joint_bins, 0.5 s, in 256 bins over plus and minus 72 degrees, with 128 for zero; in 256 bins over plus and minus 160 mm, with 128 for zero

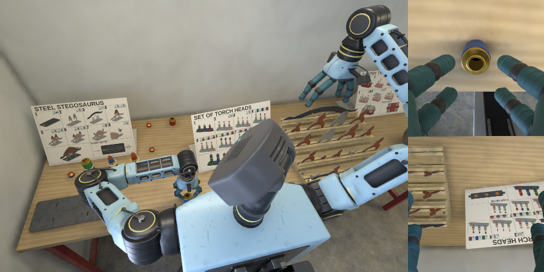R joints 7 139 25 87 143 -116 -72, 328 -343 532, 0 0 -100, 0 100 0, 112, tips 19 -66 131, 19 66 131, -19 66 131, -19 -66 131. L joints 69 42 -88 129 -110 91 -4, 325 96 80, 0 0 -100, -1 -100 0, 38, tips 18 27 131, 19 -27 131, -19 -27 131, -19 27 131. Torso joints 777. Base. Camera -114 160 922, 65 -18 -74, -21 -98 5

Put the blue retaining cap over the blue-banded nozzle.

128 128 128 128 128 128 128 255 128 128 128 128 128 128 128 128 128 128 128 128 121 126 121 121 117 120 125 86 128 128 128 128 128 128 128 128 128 128 128 128 128 128 128 128
